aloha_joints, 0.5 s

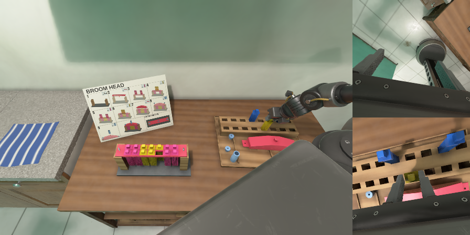R joints 73 90 -122 86 -20 -10 -62, 348 -735 146, 36 -22 -91, -52 -85 0, 31. L joints -23 128 23 114 -70 29 134, 420 473 478, 0 0 -100, 0 -100 0, 110. Torso joints 916. Base. Head -30 50. Camera 118 -39 807, 56 -32 -77, -50 -87 0
[-0.410, 2.227, 0.402, 1.988, -1.219, 0.499, 2.346, 1.00, 1.283, 1.569, -2.124, 1.508, -0.348, -0.169, -1.083, 0.28, 0.916, 0.000, 0.000, 0.000, -0.523, 0.872]

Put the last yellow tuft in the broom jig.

[-0.411, 2.228, 0.402, 1.987, -1.219, 0.499, 2.346, 1.00, 1.276, 1.563, -2.128, 1.504, -0.337, -0.168, -1.079, 0.00, 0.916, 0.000, 0.000, 0.000, -0.522, 0.872]
